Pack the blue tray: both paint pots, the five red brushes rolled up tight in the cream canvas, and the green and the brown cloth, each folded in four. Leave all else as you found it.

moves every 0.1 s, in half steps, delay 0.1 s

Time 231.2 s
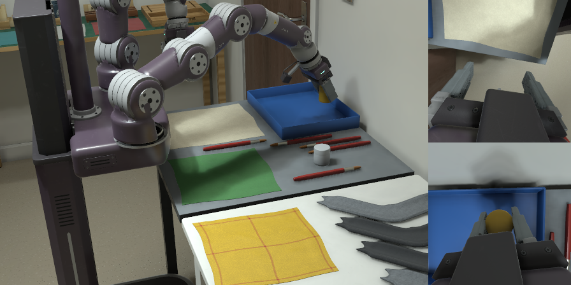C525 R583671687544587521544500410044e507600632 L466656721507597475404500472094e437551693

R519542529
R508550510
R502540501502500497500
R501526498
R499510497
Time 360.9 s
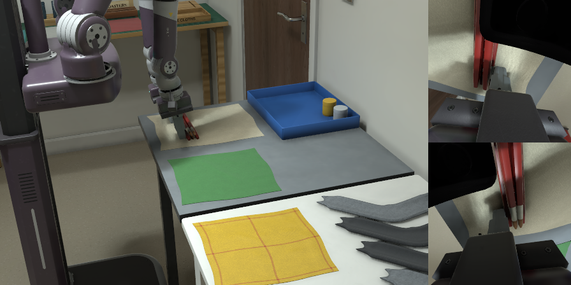C525 R467688659514599504595486527000e458561656 L457688690514599504405514473000e439562690

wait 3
R498500499 L498500499
R498502499 L498502499
hold
R497502501
L498502499
hold
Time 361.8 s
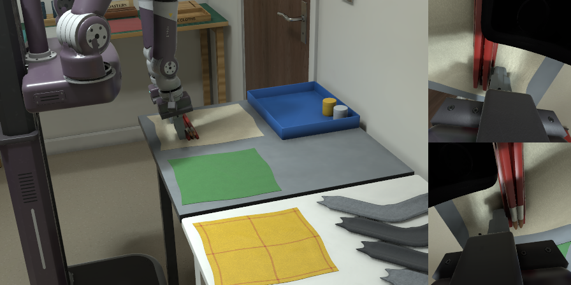C525 R467688659514599504595486527000e458561656 L457688690514599504405514473000e439562690

hold
hold
R500500500
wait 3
R500500500500500500510 L500500500500500500510
R502500501500500500507 L502500501500500500507
R504500501500500500510 L502500501500500500510
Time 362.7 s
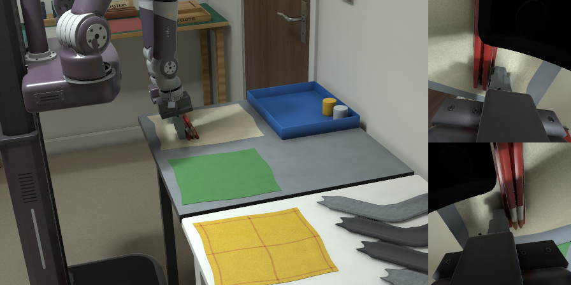C525 R467688659514599504595486527003e458561656 L457688690514599504405514473000e439562690

L504500501
R504500501500500500510 L503502502500500500509
R504500501 L504500501
R506500502500500500514 L504500501500500500514
R504500501 L506500502
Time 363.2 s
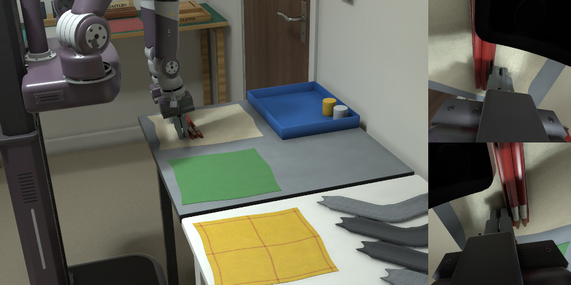C525 R469688659513599504595486527018e459561656 L459688691513599504405514473010e440562690

hold
R502500501
hold
hold
hold
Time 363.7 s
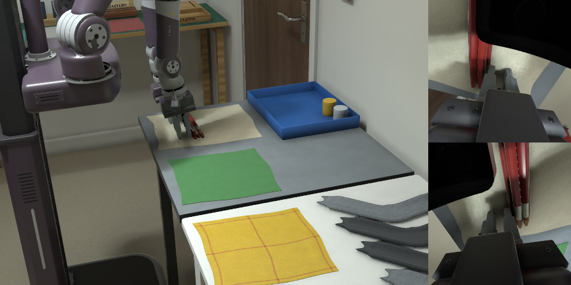C525 R469688659513599504595486527018e459561656 L459688691513599504405514473018e441562690

hold
hold
hold
hold
hold
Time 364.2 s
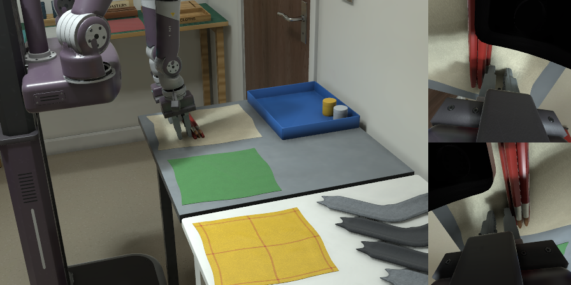C525 R469688659513599504595486527018e460561656 L459688691513599504405514473018e441562690

hold
hold
hold
hold
hold
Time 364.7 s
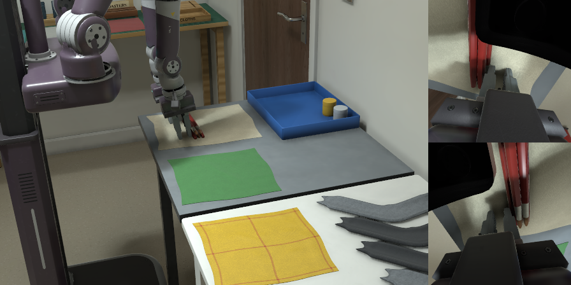C525 R469688659513599504595486527018e459561656 L459688691513599504405514473018e441562690

hold
hold
hold
hold
hold
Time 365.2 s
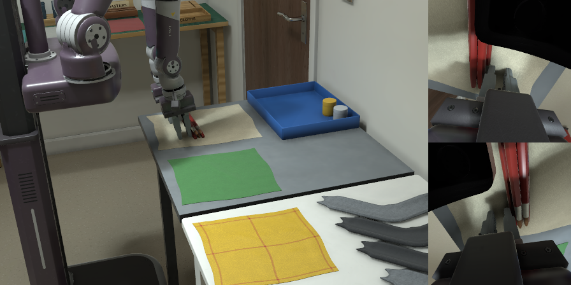C525 R469688659513599504595486527018e459561656 L459688691513599504405514473018e441562690

hold
hold
hold
hold
hold
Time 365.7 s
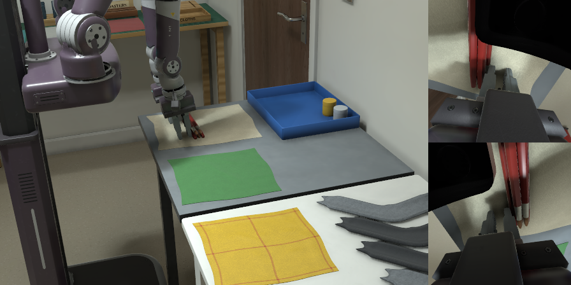C525 R469688659513599504595486527018e459561656 L459688691513599504405514473018e441562690

hold
hold
hold
hold
hold
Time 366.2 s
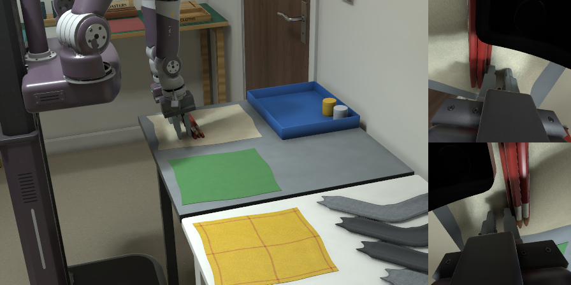C525 R469688659513599504595486527018e459561656 L459688691513599504405514473018e441562690

hold
hold
hold
hold
hold
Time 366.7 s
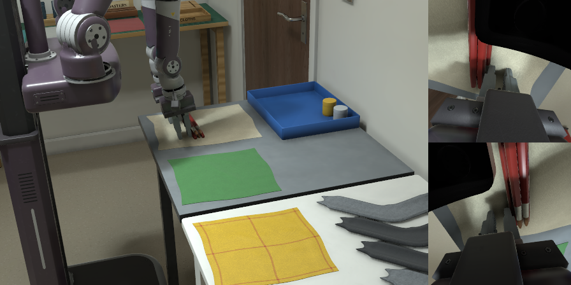C525 R469688659513599504595486527018e459561656 L459688691513599504405514473018e441562690

hold
hold
hold
hold
hold
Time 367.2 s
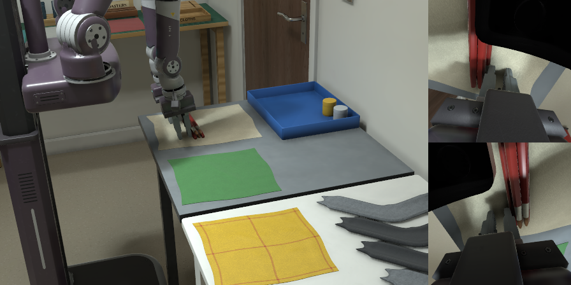C525 R469688659513599504595486527018e459561656 L459688691513599504405514473018e441562690

hold
hold
hold
hold
hold
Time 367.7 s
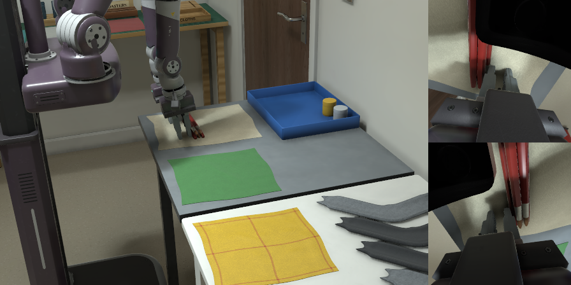C525 R469688659513599504595486527018e459561656 L459688691513599504405514473018e441562690

hold
L502500501500500500505
L504500501
R500502500 L504500501501500498510
L504500501
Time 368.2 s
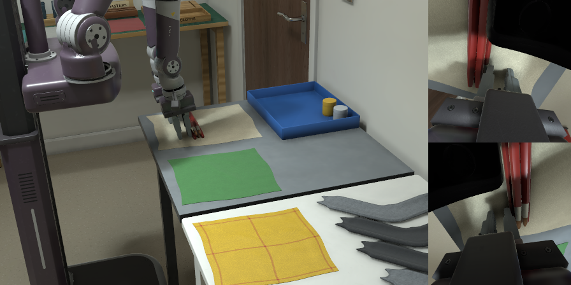C525 R469688659513599504595486527018e460561656 L460688691513599504405514473028e441562690

L504500501
hold
R498500499
R496500499 L497502501
R494500498 L492502497
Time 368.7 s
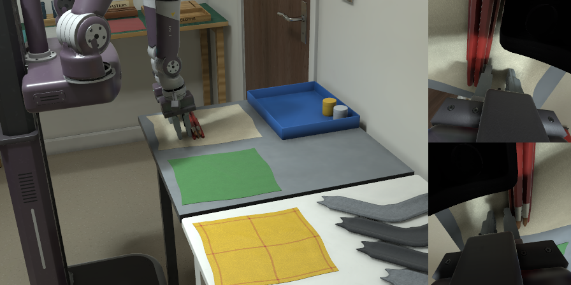C525 R469688659513599504595486527017e459561656 L460688691513599504405514473028e442562690

R491502496 L488502497
R488502497 L486502496
R484502495 L483502496
R484502495 L482502495
R484502495 L482502495
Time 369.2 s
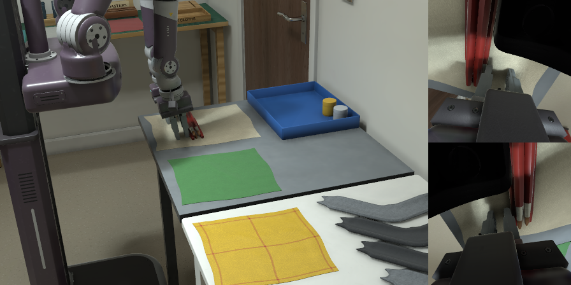C525 R467688659513599504595486527017e458561656 L457688690514599504405514473027e439562690

R484504495 L482504495
R483504494 L480504494
R483504494 L479504496
R482504495 L479504496
R482504495 L480504494
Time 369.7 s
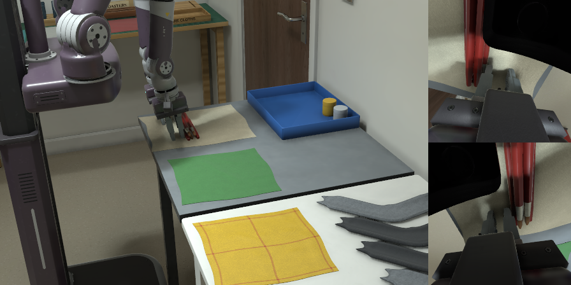C525 R463688658513599504595486527017e456561657 L453688689514599504405514473027e436562689

R483504494 L480504494
R483504494 L481504497
R483504494 L481504497
R484504495 L482504495
R484504495 L482504495
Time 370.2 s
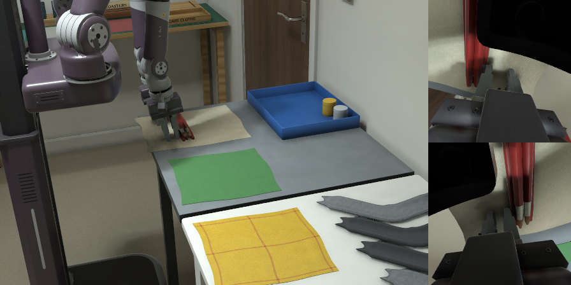C525 R460688657513599504595486527017e454561658 L449688688514599504405514473027e433562688

R486502496 L483504496
R489502495 L485502497
R491502496 L487502498
hold
hold
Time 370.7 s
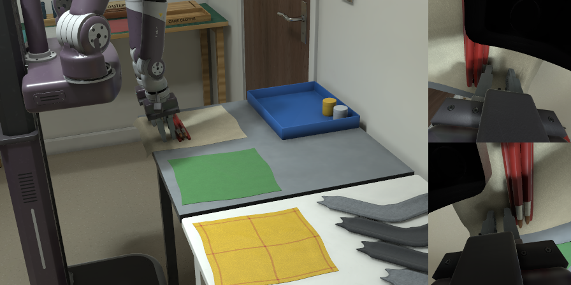C525 R457688656513599504595486527017e453561659 L447688687514599504405514473027e432561687

hold
hold
R497498498 L496498499
R497492498 L494492498
R496478499 L495478497
R494468498 L495468497
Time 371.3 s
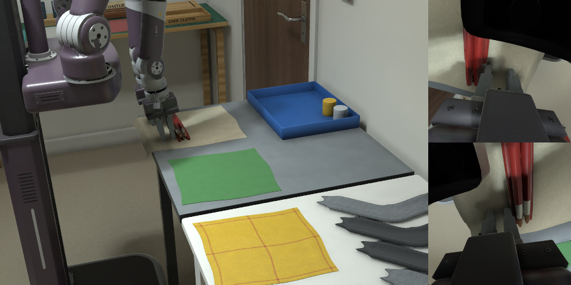C525 R457686656513599504595486527018e452559658 L446686687513599504405514473028e431559687

R492464497 L494464498
R492466497 L494466498
R494474498 L496474499
R497484498 L496484499
R500492500 L498492499
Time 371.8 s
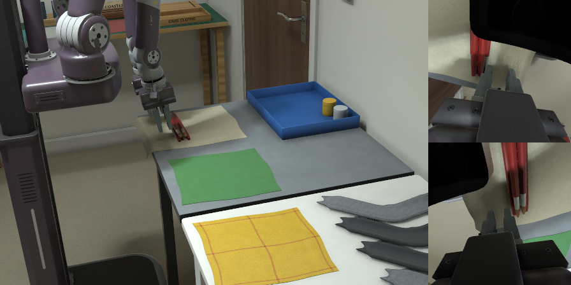C525 R455679655513599504595486527018e449552656 L445678687514599504405514473028e429552687

hold
hold
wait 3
L499500502
hold
hold
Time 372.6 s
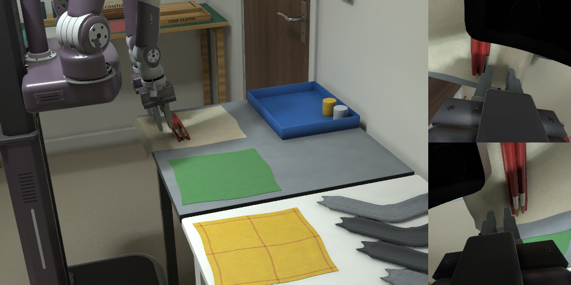C525 R456678655513599504595486527018e449552655 L445678687513599505405514473028e429552687

hold
B496500500
B486500500
B472500500
B458500500
B447500500
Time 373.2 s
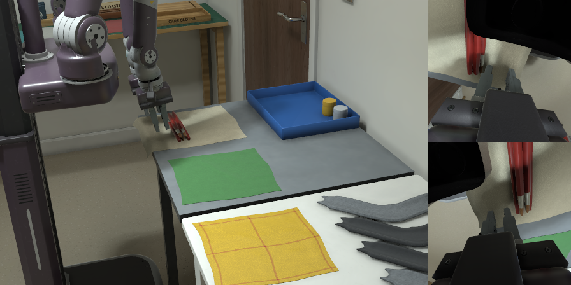C525 R449679654513599504595487527018e439551653 L439679685513599504405514473028e419552684

B440500500
B438500500
B441500500
B448500500
B458500499
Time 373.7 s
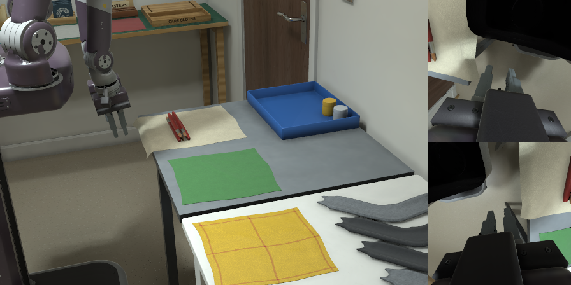C525 R419678645514599504595486527018e410552645 L408678677514599505405514473028e390552676

B472500499
R504500501500500500500 B487500500
L506502502499500502500
hold
hold
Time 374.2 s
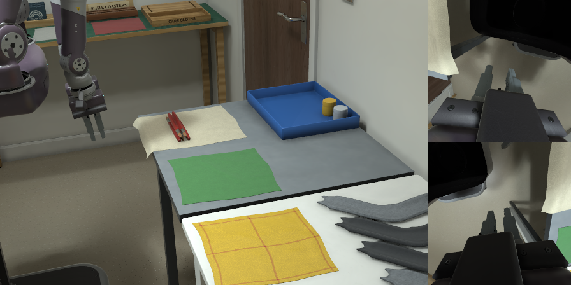C525 R409678642514599504595486527018e403552642 L399678674513599504405514473028e383552674

hold
R494498498
hold
hold
hold
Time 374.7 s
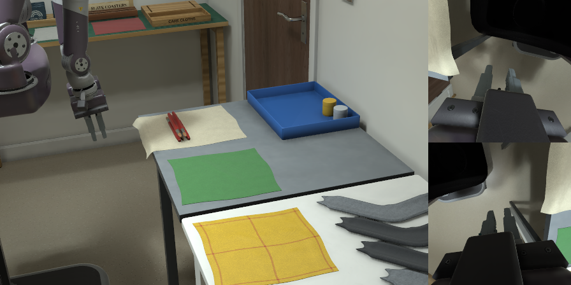C525 R409678642514599504595486527018e403552643 L399678674513599504405514473028e383552674

R504500501502498497500 L506500502499502497500
R512502500503496492506 L511502505500506493504
R522504503506490487500 L522504507503510485500
R531506504509486482512 L530506512501514479503
R540508505511484476500 L542508516503516473500
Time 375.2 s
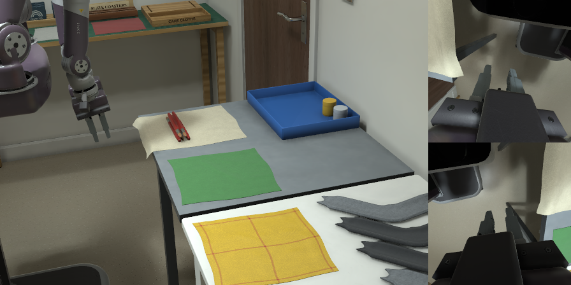C525 R413679643520598508593479531030e404554642 L402679675520598504405521478036e381554677

R546510506512482474506e510516499 L547510519502518471504e502526516
R548510507513480473500 L547510519504520469500
R549510506513480473506 L548508517504520469504
R549508506514480471500 L548508517504520469500
R546508506514482471504 L546508518504520469500e545538520
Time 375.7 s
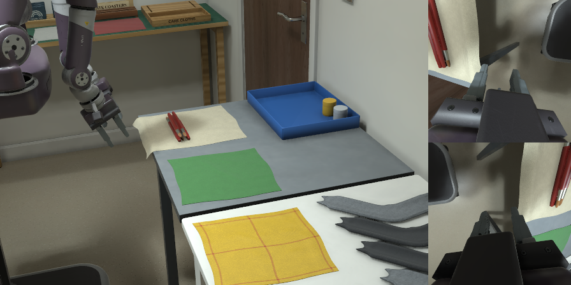C525 R425682645538589523579455542042e411563638 L415682680545589500411545495043e382562682

R540510505514484471500 L540510516502520468500
R536510504514486471500 L533512512502516468500
R524512504517492470500 L525512509500508467500
R513512502520498470500 L514512507500502464503
R507512500521500471500 L507512504498500463500
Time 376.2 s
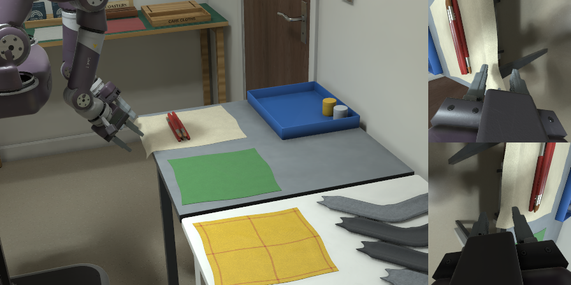C525 R434685646556573540559431542046e416578634 L424685683568573494427568506044e388576686

R506514499521500471500 L504512505496498462500
R506514499521502468500 L502514504496498462500
R506514499521502468500 L501514506498498463500
R504510498520502473500 L499512504497498467500
R499508497517500478500 L498510503498498470500
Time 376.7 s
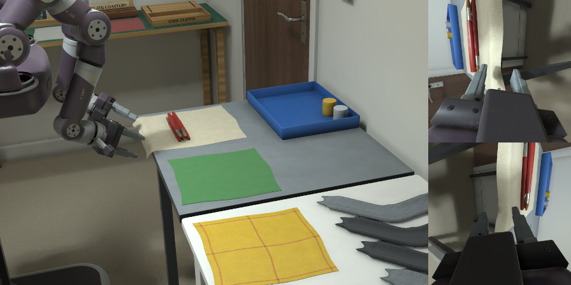C525 R436689646573547550538412527046e414600631 L426689685588547494453588503046e391596686

R499506497511500483500 L499506502498500477500
R499504497508500488500 L497504501499500487500
Le535528497
L497500501501500498500
L499498502501500498500
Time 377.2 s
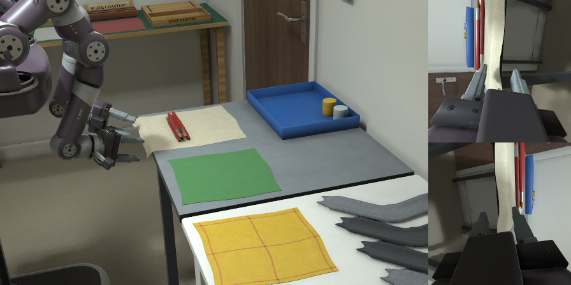C525 R436690645577534554528406520046e413607629 L426690685594535494465594502046e391604687

L497498501
Le528508494
Le529508492
Le521506497
hold
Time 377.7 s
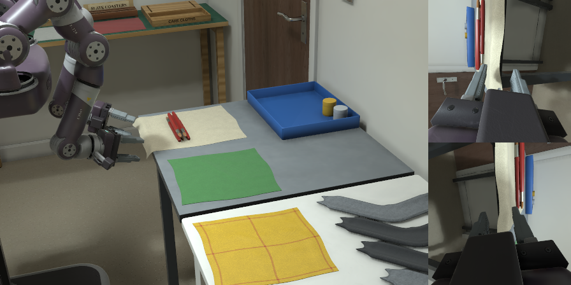C525 R436690645577535554529406520046e413607629 L425690685594535494466594502046e394606687

hold
R500498500 L502498501
R503500502501502498500 L504500501
R511500505 L511500502500498500500
R516500505500502500500 L517500504
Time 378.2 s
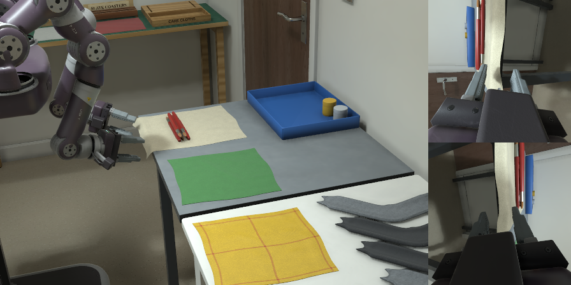C525 R437690646578534553528406519046e413607630 L426690685594534494466594502046e395606687

R520498506500502500500 L521500504500498500500
R520500506 L522500507500496500500
R520500506500504500500 L520500506
R518500505 L518498505
R512498503 L512500503500498500500
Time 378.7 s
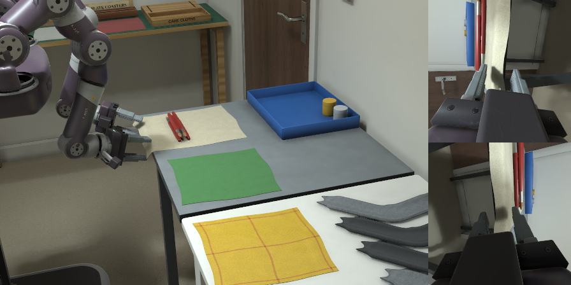C525 R443691647579534551529406518046e415606630 L432691687594534496466594501046e396605688

R506498502 L507500504
Re502498497 Le509504501
hold
L498498499
hold
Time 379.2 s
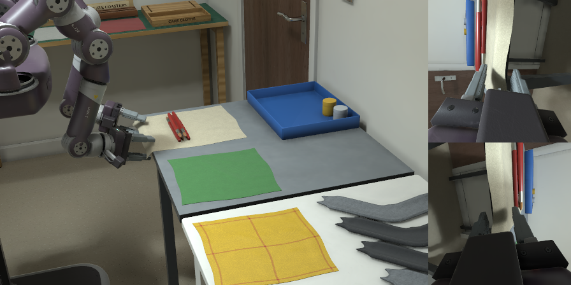C525 R444691648579534551529406518046e416605630 L434691687594535497465594501046e398605688

R497498501501500498496 L498498499500500500496
R498496499 L498496499
R498494499500500500496 L497494501499500497495
R498492499 L496492499
R497492501498500499496 L496490499500500500496
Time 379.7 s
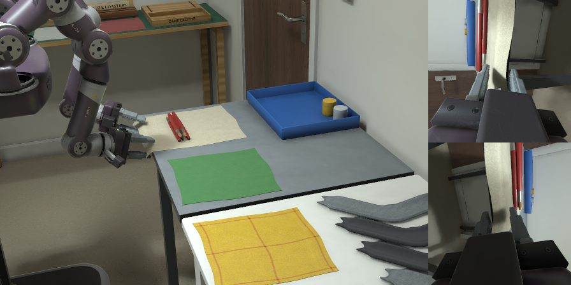C525 R444690648579534551529406518037e416605630 L434690687594534497466594501039e397605688

R497500501 L498498499
hold
R498500499
R500498500502500501500
hold
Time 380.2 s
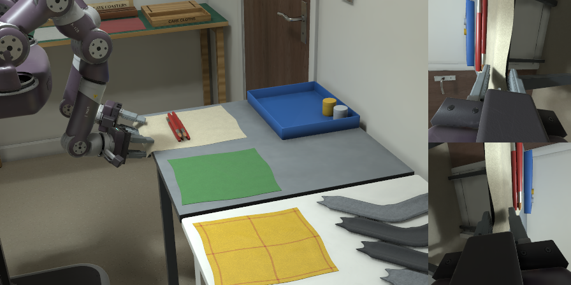C525 R444690648579534551528406518033e415605630 L434691687594535497465594501036e398605688

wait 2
L498496499
R498498496 L494496498502500497500
R498496496 L492496497
R495496497 L489496498
R495494497498500499497 L489494498501502498497
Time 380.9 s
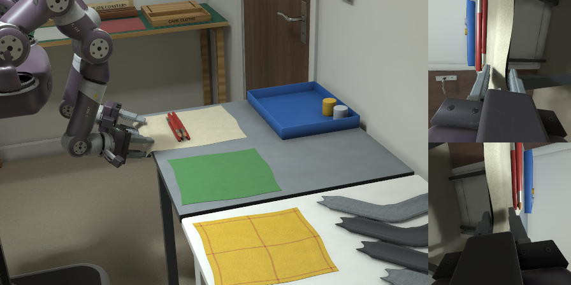C525 R444690647579534551529406518033e415605630 L433691687594534497466594501036e397605687

R498498499500500500500 L498498499500500500500
L500498500
hold
hold
hold
hold
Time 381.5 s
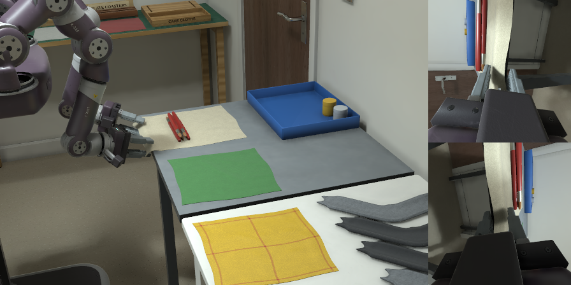C525 R444690647579534551529406518030e416605629 L433691687594534497466594501034e397605687

hold
L498498499
L496500499
L494500498
L492500497
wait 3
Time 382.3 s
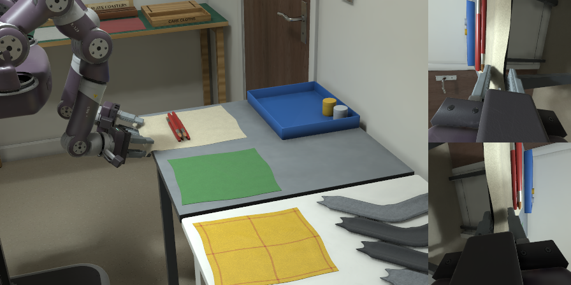C525 R444690647579534551529406518030e416605629 L432691687594534497466594501033e397606687

R498496499 L497496501
R497494498498500499500 L496492499
R496492499498500499497 L496490499500500500496
R496492499 L496490499
R497494501500500500497 L497490501
R498494499 L497490501
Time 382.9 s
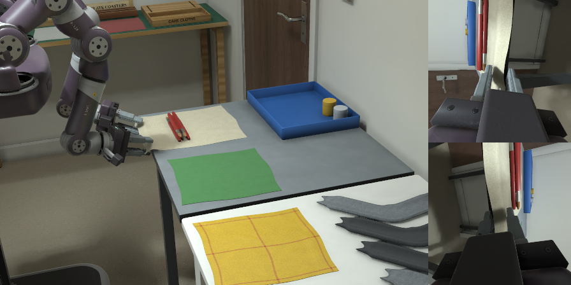C525 R443689647579534551529406519025e415603630 L431689687594534497466594501029e397604687

R498492499 L496490499500502500496
R498492499 L496490499
R497492501500500500497 L497490501500500500497
R496492499 L497490501
L496492499
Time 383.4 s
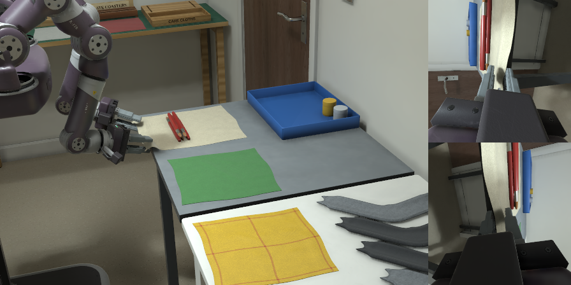C525 R443687647579535551529406519022e415602630 L431687687594534496466594501022e397602687

R498496499
hold
hold
hold
R498498499501502498495 L498498499500500500496
R497500498501502498491 L498500499500500500491
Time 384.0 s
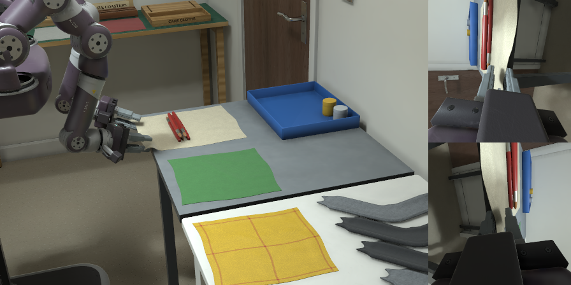C525 R443687647579534551529406519019e415602630 L431687687594534497466594501022e397602687

R496502499500500500500 L497502501
R497502498500500500496 L497502501500502500497
L496502499
R497500498 L496502499500500500500
hold
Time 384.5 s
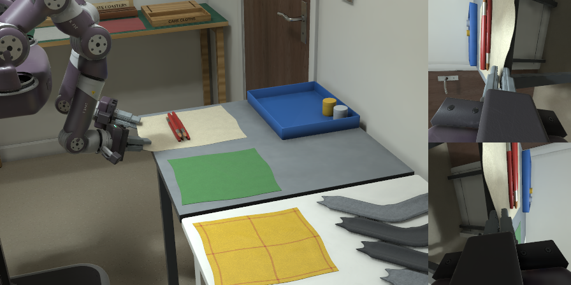C525 R443687647579534550528406518008e415603630 L430687687594534496466594502010e397603688

R497502498500500500491 L498502499500500500490
L497502501
R498502499 L497502501
R497500501
hold
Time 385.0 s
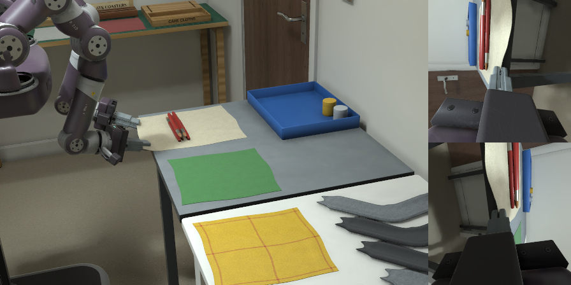C525 R443688647579534550529406518001e415604630 L430688687594534496466594502002e397603688

hold
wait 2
R500494500499500502500 L498496499501500503500
R502492501497500505500 L500494500500500507500
R504486501495500508500 L504488501500498512500
R506482502491500513500 L509480501502498516500
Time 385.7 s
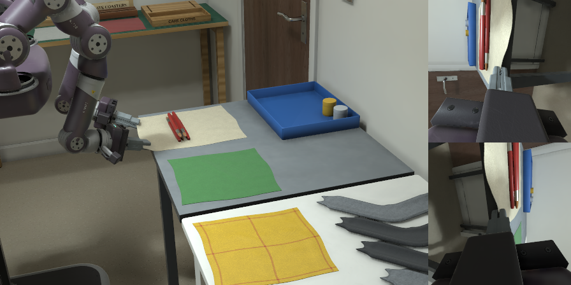C525 R443687647578537550531407520001e416600630 L430687687593537496463593502002e398600688

R508476503489500517500 L511476502501498520500
R509474504488500518500 L512474503502498523500
R511474502489500521500 L514474504501498524500
R512476503489500521500 L516476505501498524500
R515476503487502520500 L517476504501498524500
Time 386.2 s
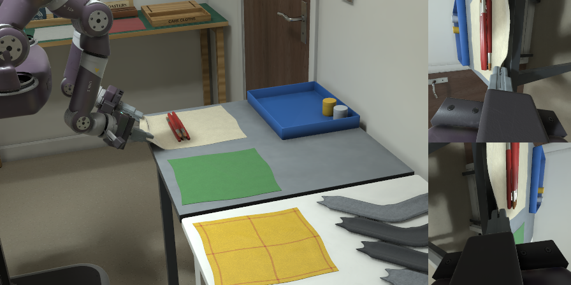C525 R446681647571553546545415528001e418582630 L434682688584554498446584501002e400581688

R516478505487502520500 L517478504501498524500
R516478505487502520500 L517478504501498524500
R517478504487502520500 L517478504499498523500
R518478505487502520500 L518478505499498523500
R518480505487502520500 L520480506501498524500
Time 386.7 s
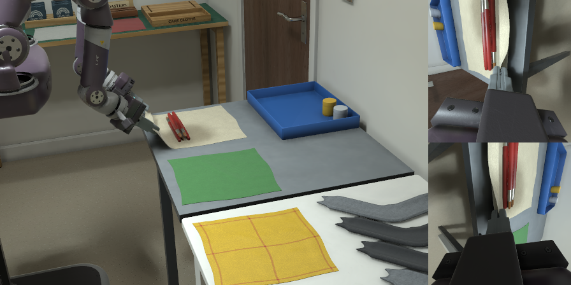C525 R450676649561570537560429537001e418565629 L438676689571571499429571500002e399565689

R520482506489502521500 L520482506501498524500
R522484507489502521500 L522484507502498523500
R522486507487502520500 L523486505500498522500
R523486508487502520500 L524486506499498523500
R526488507489502521500 L526488507499498523500
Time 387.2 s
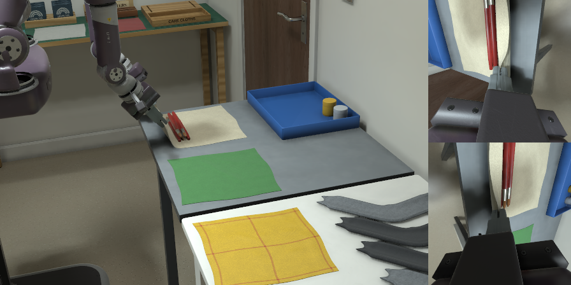C525 R456672650547584528572445543001e418555628 L444673691555584500416555499002e399555690

R526490507490502520500 L526490507501498524500
R526492507490502520500 L527492506502498523500
R524494506488502518500 L524494506500498522500
R520496506490502515500e506500502 L520496506498498518500e526498505
R516498505494502513500 L517498506498496513500
